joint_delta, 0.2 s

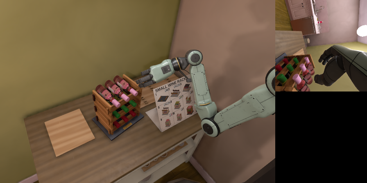R joints -18 13 131 54 -97 -82, 471 318 403, 54 47 -70, -49 85 19, 50, tips 19 22 148, 30 90 150, 8 91 150, -13 48 79. Torso joints 833. Base. Camera -182 585 1012, 68 -24 -70, -28 -96 6

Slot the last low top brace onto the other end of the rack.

R525487517520504482500t500501500i500500500m500499500r500500500 B500500500
